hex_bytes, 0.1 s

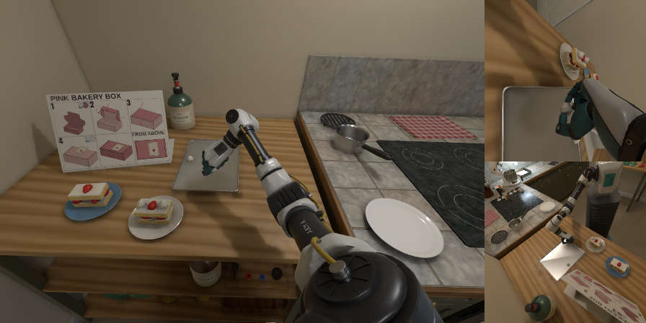R -99 529 581, -31 91 26, -68 -2 -73, 14, tips 17 26 107, 18 64 108, 6 44 70, -10 41 63, -22 40 56. Base. Head -45 37. Camera 1446, 2 64 77, 100 -3 0

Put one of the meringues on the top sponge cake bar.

76A8EC7E97E88087BADE2800800800800800800800800800800800800800800800800800800800800
